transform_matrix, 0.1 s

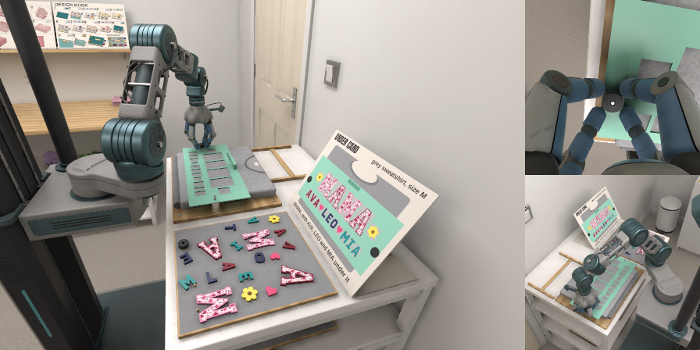R 369 292 69, 0 0 -100, -59 -81 0, 32, tips 0 -26 157, 25 0 158, 0 26 157, -25 0 158. Base. Camera 307 -775 507, 26 83 -49, 96 -28 2
matrix: 0.807 -0.590 -0.002 0.369 -0.590 -0.807 -0.003 0.292 0.000 0.004 -1.000 0.069; gripper: 0.032; thumb: 0.000 -0.026 0.157; index: 0.025 0.000 0.158; middle: 0.000 0.026 0.157; ring: -0.025 0.000 0.158
base: 0.000 0.000 0.000

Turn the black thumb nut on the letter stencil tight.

matrix: 0.806 -0.592 -0.002 0.369 -0.592 -0.806 -0.003 0.292 0.000 0.003 -1.000 0.069; gripper: 0.023; thumb: 0.000 -0.022 0.157; index: 0.020 0.000 0.158; middle: 0.000 0.021 0.157; ring: -0.020 0.000 0.158
